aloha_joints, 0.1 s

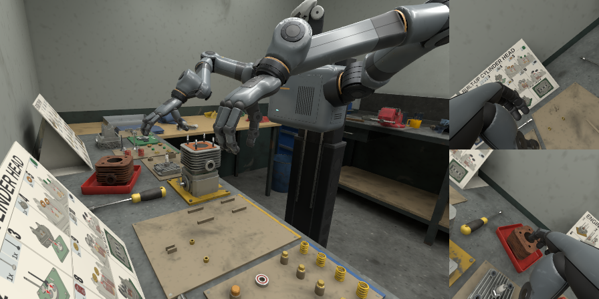R joints 85 93 -96 131 54 -55 77, 556 -253 152, 0 -1 -100, 100 -9 0, 96, tips 17 -36 108, 32 129 107, 6 128 109, -20 124 108. L joints 119 79 -118 110 85 -44 52, 642 232 247, 0 0 -100, -99 11 0, 44, tips 17 -16 123, 26 -77 125, 6 -76 124, -15 -77 121. Torso joints 667. Base. Camera 977 583 379, -62 -73 -29, -77 64 4
[2.081, 1.374, -2.063, 1.922, 1.485, -0.774, 0.901, 0.46, 0.017, -0.016, 0.123, 0.026, -0.077, 0.125, 0.006, -0.076, 0.124, -0.015, -0.077, 0.121, 1.492, 1.615, -1.672, 2.287, 0.936, -0.963, 1.352, 1.00, 0.017, -0.036, 0.108, 0.032, 0.129, 0.107, 0.006, 0.128, 0.109, -0.020, 0.124, 0.108, 0.667, 0.000, 0.000, 0.000]

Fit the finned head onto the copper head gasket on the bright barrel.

[2.081, 1.374, -2.063, 1.923, 1.485, -0.774, 0.901, 0.46, 0.017, -0.016, 0.123, 0.026, -0.077, 0.125, 0.006, -0.076, 0.124, -0.015, -0.077, 0.121, 1.492, 1.615, -1.672, 2.287, 0.936, -0.963, 1.352, 1.00, 0.017, -0.037, 0.106, 0.032, 0.129, 0.107, 0.006, 0.131, 0.108, -0.020, 0.131, 0.104, 0.667, 0.000, 0.000, 0.000]
